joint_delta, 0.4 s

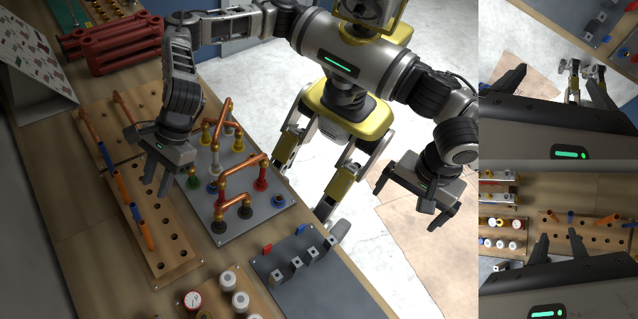R joints 98 21 -83 72 -108 84 50, 620 -103 1027, 48 0 -88, 1 -100 0, 36. L joints 111 75 -81 122 -69 111 -129, 320 310 1043, 0 0 -100, 0 -100 0, 110. Torso joints 351. Base. Camera 827 283 1682, -46 -37 -81, -66 75 4

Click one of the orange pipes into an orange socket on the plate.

R474402467339415410526500 L500500500500501500500500 B500500500
